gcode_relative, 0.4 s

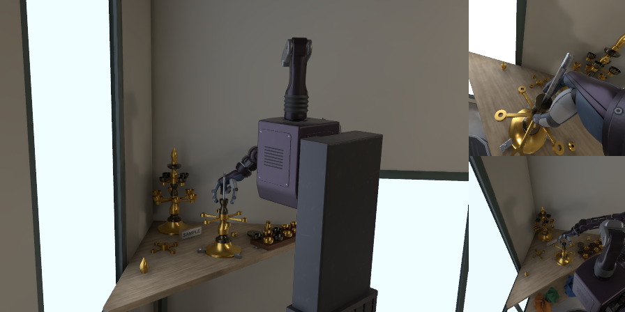R 459 -124 192, -19 33 -93, 86 50 0, 46, tips 13 10 104, 20 68 105, 5 69 105, -8 35 51, -18 33 46. Base. Camera -804 1033 704, 71 -68 -20, -69 -73 2

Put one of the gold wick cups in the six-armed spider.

G91 G1 X3.9 Y-8.6 Z40.3 A-1.2 B-0.6 C5.0 S48.6
M100 (thumb) -0.1 -1.0 0.0
M100 (index) 0.0 1.1 0.0
M100 (ring) 0.1 -0.4 2.2
M100 (little) 0.8 -1.2 1.3
